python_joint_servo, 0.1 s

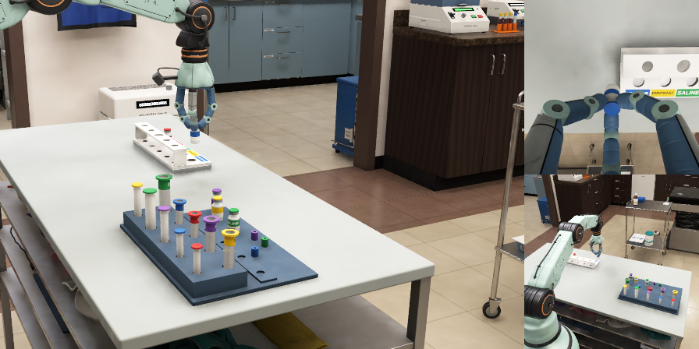R joints -6 57 45 -1 72 -53, 674 67 124, 0 0 -100, 51 86 0, 12, tips 0 -14 146, 13 7 146, -12 6 146. Torso joints 302. Base. Camera 6 -1468 540, 46 83 -31, 88 -48 2
arm.servo_j([-0.098, 1.000, 0.778, -0.010, 1.255, -0.932])
arm.gripper.move(0.012)
arm.move_thumb(0.000, -0.014, 0.146)
arm.move_index(0.013, 0.007, 0.146)
arm.move_middle(-0.012, 0.006, 0.146)
torso.move(0.302)
base.move(0.000, 0.000, 0.000)

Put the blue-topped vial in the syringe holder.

arm.servo_j([-0.159, 1.099, 0.629, -0.017, 1.306, -0.887])
arm.gripper.move(0.000)
arm.move_thumb(0.000, -0.003, 0.141)
arm.move_index(-0.001, -0.001, 0.137)
arm.move_middle(0.002, -0.001, 0.138)
